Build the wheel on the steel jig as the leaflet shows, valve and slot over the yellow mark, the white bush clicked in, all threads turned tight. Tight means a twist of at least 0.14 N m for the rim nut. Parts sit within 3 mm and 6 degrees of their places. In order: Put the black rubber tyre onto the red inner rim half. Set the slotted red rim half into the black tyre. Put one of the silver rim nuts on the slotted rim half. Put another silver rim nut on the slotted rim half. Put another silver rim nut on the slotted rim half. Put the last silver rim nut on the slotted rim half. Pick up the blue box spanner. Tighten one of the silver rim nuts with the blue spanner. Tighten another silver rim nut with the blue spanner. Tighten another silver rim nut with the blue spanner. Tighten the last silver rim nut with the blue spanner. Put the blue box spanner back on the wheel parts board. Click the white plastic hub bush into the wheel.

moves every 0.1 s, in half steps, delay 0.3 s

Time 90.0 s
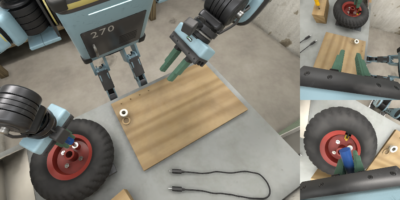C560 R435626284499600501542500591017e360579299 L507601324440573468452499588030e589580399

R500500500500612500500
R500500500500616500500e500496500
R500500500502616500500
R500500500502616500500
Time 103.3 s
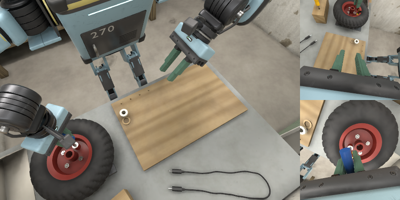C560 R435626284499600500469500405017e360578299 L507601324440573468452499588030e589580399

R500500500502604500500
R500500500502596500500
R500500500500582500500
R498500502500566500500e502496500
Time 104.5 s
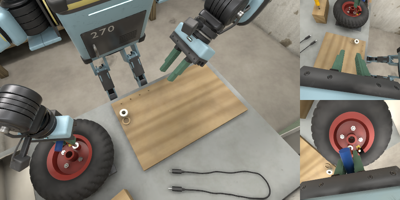C560 R435626284499600500400499492017e360577299 L507601324440573468452499588030e589580399

R500496500
R500490500
R500476500
R500468500500496502500
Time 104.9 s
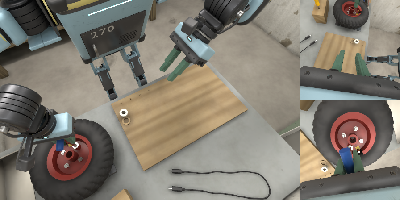C560 R435625284499600500402499481017e360577299 L507601324440573468452499588030e589580399

R500466500500476502500
R500468500500452500500e502484500
R500474500500434500500e502486500
R498480498500426500500e502490500
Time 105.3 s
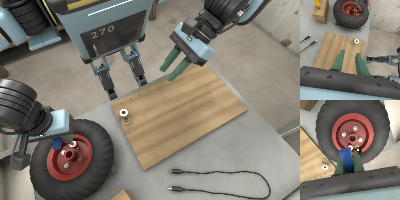C560 R435620284499600500403499474017e360575299 L507601324440573468452499588030e589580399

R497490492500412500500
R496496483500400500500
R493500477500394500500
R493500475498392500500
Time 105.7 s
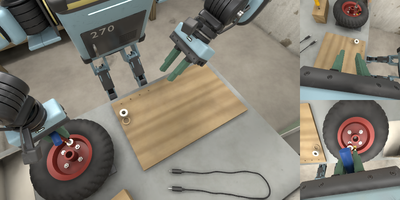C560 R434615283499600500432500427017e360573299 L507601325440573468452499588030e589580399

R491500471498394500500e496502502
R490500469498396500500e502496500
R490498469500396500500
R489498471500394500500
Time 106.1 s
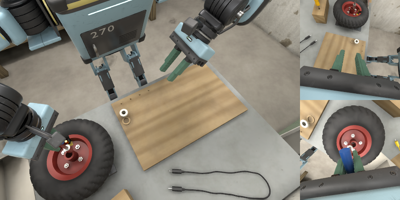C560 R433616278499600500503500400017e360575299 L507601324440573468452499588030e589580399

R491500473498392500500
R493500477498392500500
R496500483498392502500e502500498
R499500490498392500500e500496500
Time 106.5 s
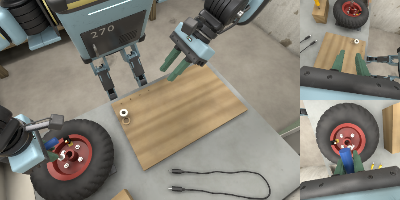C560 R431615271500600501573501432017e360576298 L507601324440573468452499588030e589580399

R500506496500392500500
R498514500500396500500
R500520500500408500500
R500518500500424500500
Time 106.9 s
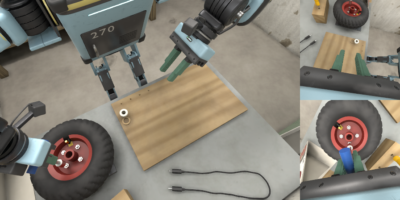C560 R430616269499600500600501504017e361576298 L507601325440573468452499588030e589580399

R500518500500442500500e500502500
R500518500500454500500e498500502
R500510500498472500500
hold
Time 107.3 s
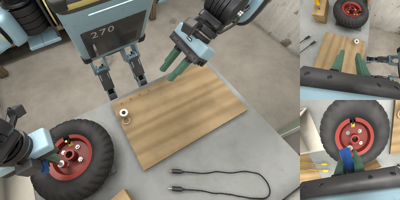C560 R430620269499600501581500558017e361578298 L507601324440573468452499588030e589580399

hold
R500500502
hold
R500502500
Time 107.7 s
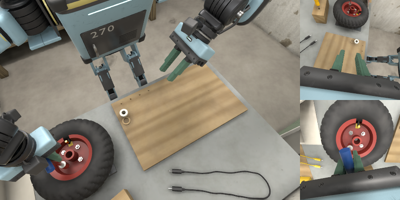C560 R430622269499600500573501568017e360578298 L507601324440573468452499588030e589580399

R500504500502502498500
R500504500
R500504500
R500504500
R500504502
R500506502
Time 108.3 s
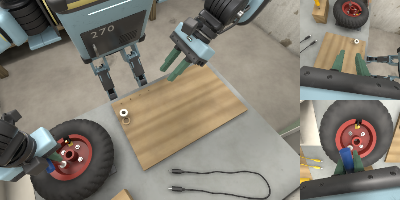C560 R430623269500600501574500567017e360579299 L507601324440573468452499588030e589580399

R500508500
R500506500
R500504500
hold
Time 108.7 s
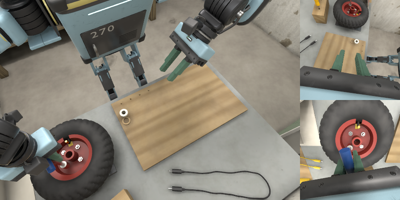C560 R430624269500600501574500567017e360579299 L507601324440573468452499588030e589580399

hold
R500500500
hold
hold
